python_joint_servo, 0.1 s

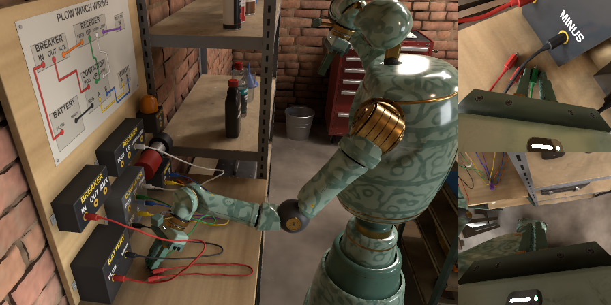R joints 131 36 -67 136 -98 118 -133, 264 -105 418, 32 12 -94, 35 -94 0, 6. L joints 34 17 10 71 7 -88 73, 562 533 16, 31 56 -77, 88 -48 0, 19. Torso joints 355. Base. Camera 64 1118 794, 35 -79 -50, -92 -40 0
right.servo_j([2.287, 0.631, -1.161, 2.367, -1.717, 2.056, -2.324])
right.gripper.move(0.006)
left.servo_j([0.585, 0.297, 0.176, 1.247, 0.125, -1.530, 1.276])
left.gripper.move(0.019)
torso.move(0.355)
base.move(0.000, 0.000, 0.000)

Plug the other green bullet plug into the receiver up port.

right.gripper.move(0.008)
left.servo_j([0.587, 0.297, 0.175, 1.244, 0.124, -1.529, 1.276])
left.gripper.move(0.000)
